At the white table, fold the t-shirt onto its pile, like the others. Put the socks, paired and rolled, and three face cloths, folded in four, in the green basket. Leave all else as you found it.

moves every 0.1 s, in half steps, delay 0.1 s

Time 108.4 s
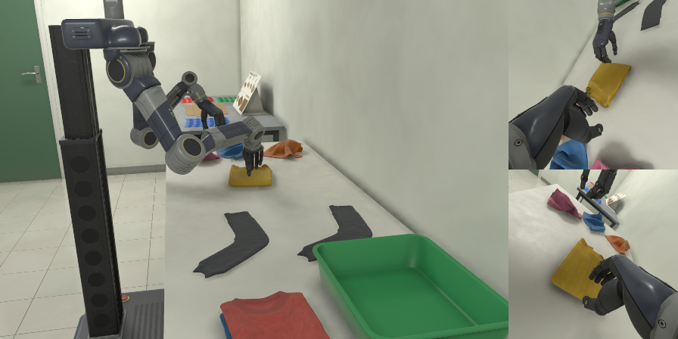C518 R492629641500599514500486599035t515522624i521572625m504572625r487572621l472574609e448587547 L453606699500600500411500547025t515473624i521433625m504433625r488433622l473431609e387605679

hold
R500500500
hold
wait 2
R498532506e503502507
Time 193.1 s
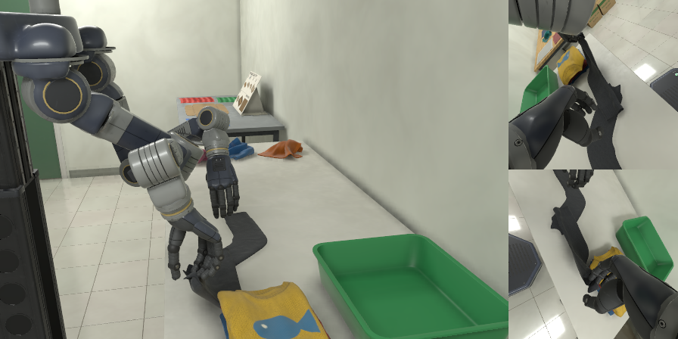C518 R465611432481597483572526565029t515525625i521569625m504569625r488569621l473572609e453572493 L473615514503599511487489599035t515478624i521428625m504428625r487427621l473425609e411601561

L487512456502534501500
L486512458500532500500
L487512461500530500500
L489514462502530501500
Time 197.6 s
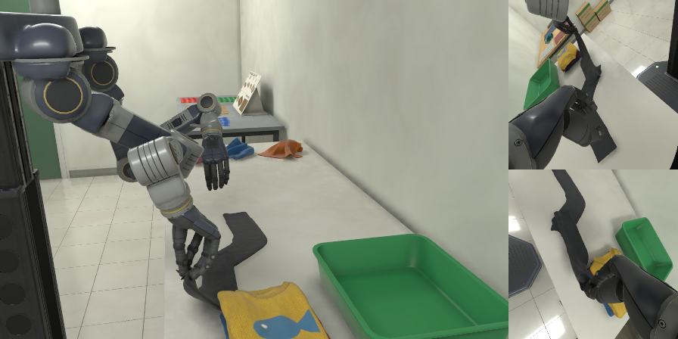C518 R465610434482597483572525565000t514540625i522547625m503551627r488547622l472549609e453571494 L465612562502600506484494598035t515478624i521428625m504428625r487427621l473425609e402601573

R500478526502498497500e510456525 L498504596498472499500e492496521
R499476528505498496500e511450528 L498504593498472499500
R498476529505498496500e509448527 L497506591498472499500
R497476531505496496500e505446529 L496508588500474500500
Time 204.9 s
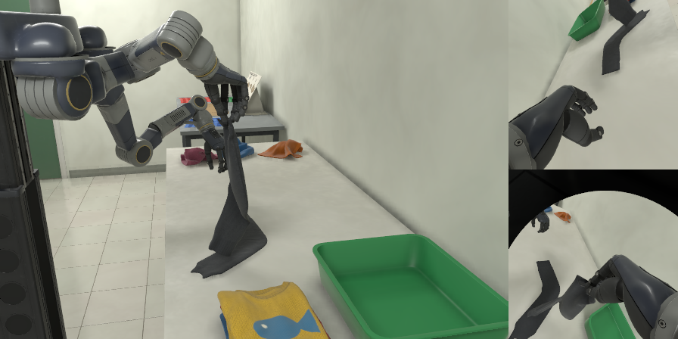C518 R482550496511598517554480581000t514541625i522547625m503551627r488547622l472549609e426521525 L463621623500600500428500569035t515478624i521428625m504428625r487427621l473425609e400595590

hold
hold
hold
hold
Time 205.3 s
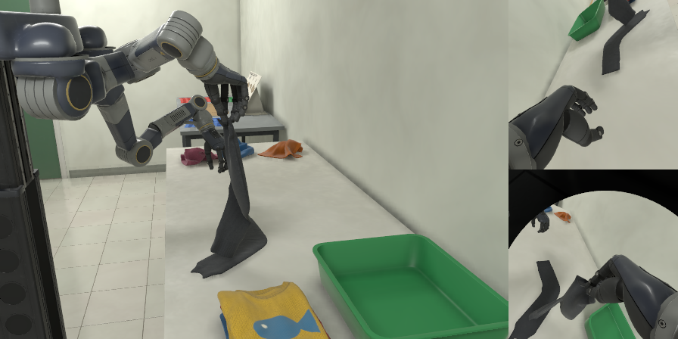C518 R482550496511598517554480581000t514541625i522547625m503551627r488547622l472549609e426521525 L463621623500600500428500569035t515478624i521428625m504428625r487427621l473425609e400595590

hold
hold
hold
hold
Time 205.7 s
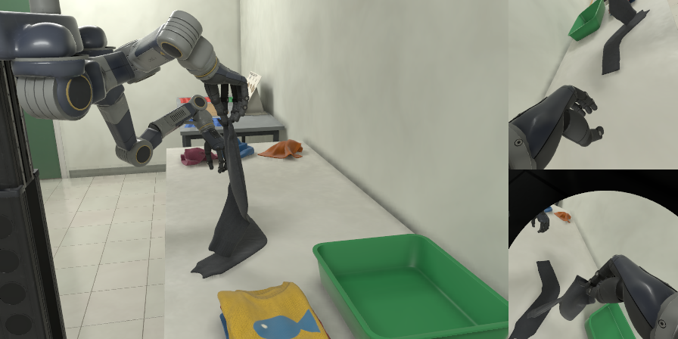C518 R482550496511598517554480581000t514541625i522547625m503551627r488547622l472549609e426521525 L463621623500600500428500569035t515478624i521428625m504428625r487427621l473425609e400595590

hold
hold
hold
hold
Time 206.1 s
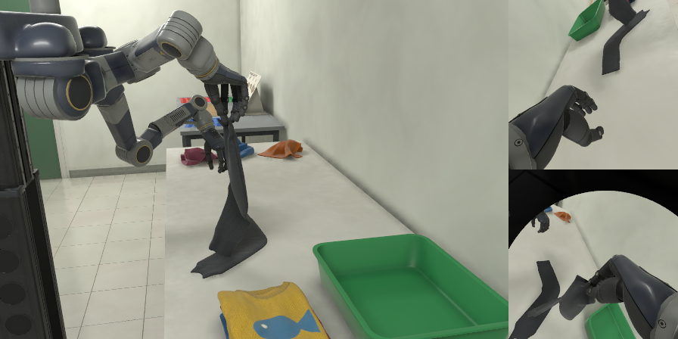C518 R482550496511598517554480581000t514541625i522547625m503551627r488547622l472549609e426521525 L463621623500600500428500569035t515478624i521428625m504428625r487427621l473425609e400595590

hold
hold
hold
hold
R509492508503500499500e503506499
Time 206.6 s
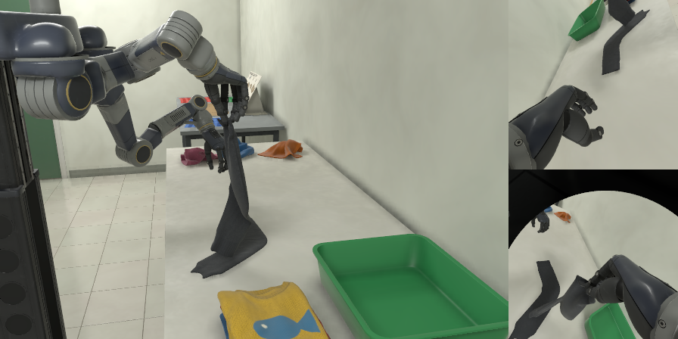C518 R482550496511598517554480581000t514541625i522547625m503551627r488547622l472549609e426521525 L463621623500600500428500569035t515478624i521428625m504428625r487427621l473425609e400595590

R521484518e503506499
R531480527502502497500e497506501
R533476533504502498500e495508504
R535476539504502498500
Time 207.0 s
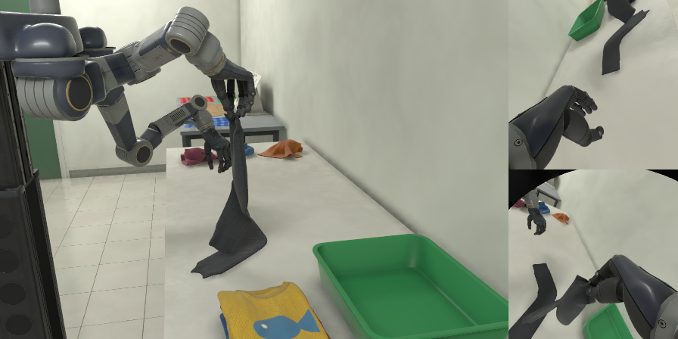C518 R486547500512598518554478581000t514541625i522547625m503551627r488547622l472549609e426522525 L463621623500600500428500569035t515478624i521428625m504428625r487427621l473425609e400595590

R540478542505502496500
R542478546505502496500t503521492
R544478550505504496500
R545480552505504496500
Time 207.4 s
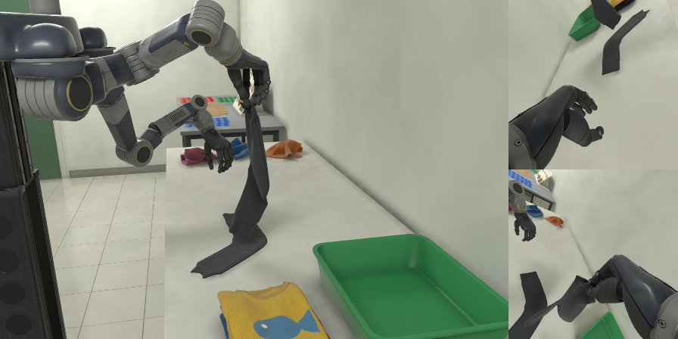C518 R496542511514597521555475580000t514541625i522547625m503551627r488547622l472549609e425522525 L463621623500600500428500569035t515478624i521428625m504428625r487427621l473425609e400595590

R544484554505504496500
R544486554505504496500
R542488553505502496500
R540490552505502496500
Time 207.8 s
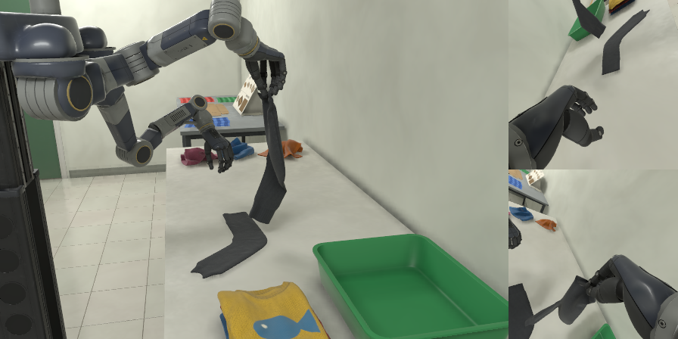C518 R506539523517596523557471577000t514541625i522547625m503551627r488547622l472549609e425522525 L463621623500600500428500569035t515478624i521428625m504428625r487427621l473425609e400595590

R537492550505502496500e517518496
R535492546505502496500e517516496
R531494541e511508498
R525496535504502498500e506504499
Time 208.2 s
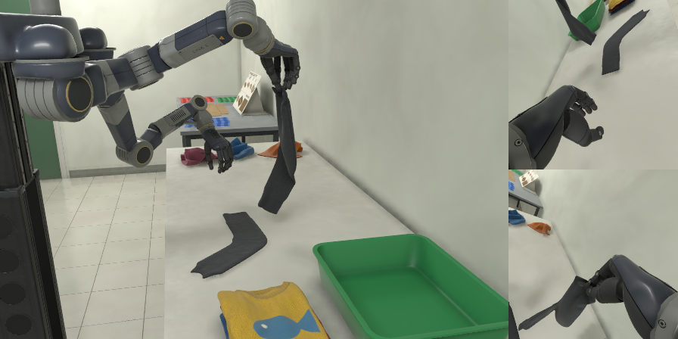C518 R516537535519595526557468576000t514541625i522547624m503551627r488547622l472549609e428525525 L463621623500600500428500569035t515478624i521428625m504428625r487427621l473425609e400596590

R519498529504502498500e503502499
R511498516502502497500
hold
hold
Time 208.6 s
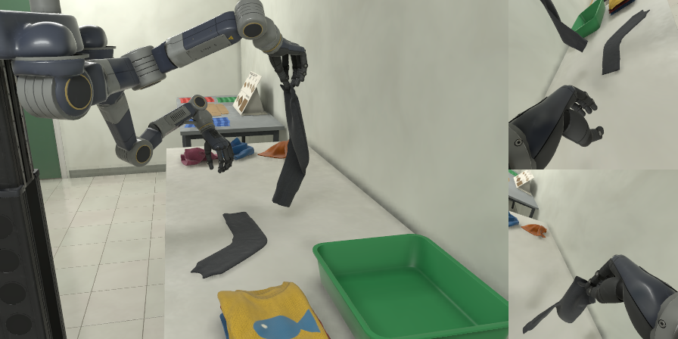C518 R521536542521594527558466574000t514541625i522547624m503551627r488547622l472549609e429525524 L463621623500600500428500569035t515478624i521428625m504428625r487427621l473425609e400595590

hold
hold
R498498496
Rm501491496
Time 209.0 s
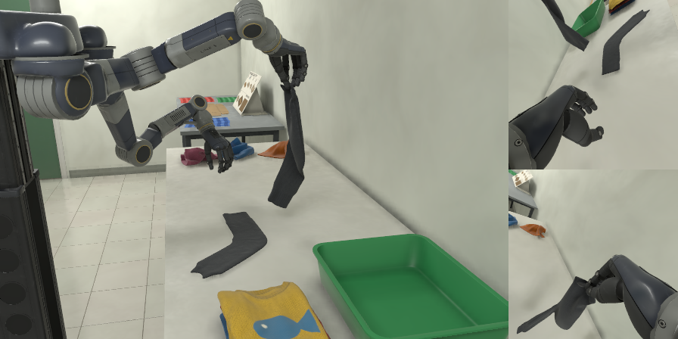C518 R521536542521594527558465574000t514541625i522547624m503551627r488547622l472549609e429525524 L463621623500600500428500569035t515478624i521428625m504428625r487427621l473425609e400595590

R496496495
hold
R498498496
hold
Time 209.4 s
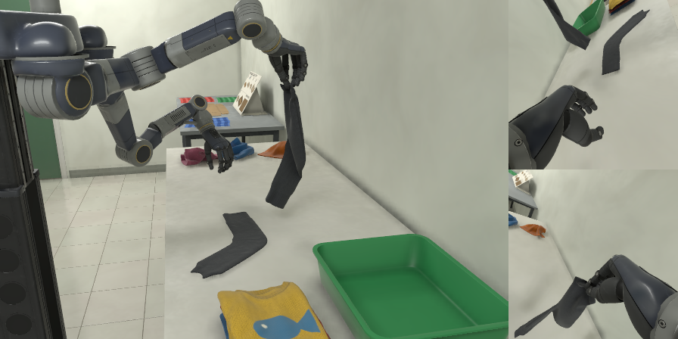C518 R520536542521594527558465574000t514541625i522547624m503551627r488547622l472549609e429525524 L463621623500600500428500569035t515478624i521428625m504428625r487427621l473425609e400595590

hold
Re511526498
Re527554491
Re536570485
